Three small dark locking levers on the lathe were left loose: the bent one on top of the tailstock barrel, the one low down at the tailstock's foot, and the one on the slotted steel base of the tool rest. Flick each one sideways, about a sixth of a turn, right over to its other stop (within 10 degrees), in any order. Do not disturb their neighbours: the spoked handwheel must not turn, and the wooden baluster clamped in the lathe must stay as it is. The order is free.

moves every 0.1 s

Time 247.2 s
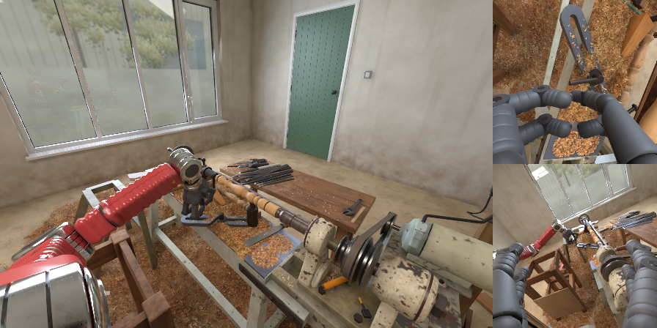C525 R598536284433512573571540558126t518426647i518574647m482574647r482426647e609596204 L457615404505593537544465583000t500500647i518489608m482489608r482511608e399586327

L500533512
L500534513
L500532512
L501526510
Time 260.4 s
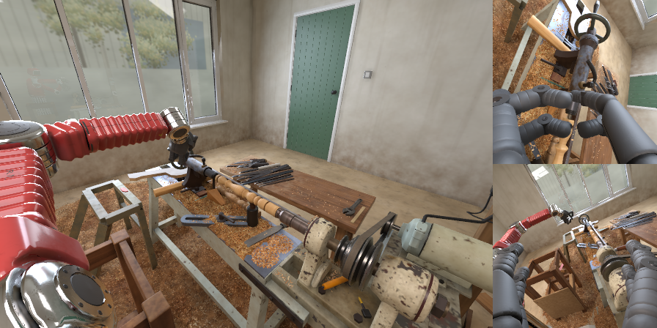C525 R598536284433512573571540558126t518426647i518574647m482574647r482426647e609596204 L436574442486567573537435567000t500500647i518489608m482489608r482511608e395532333

done
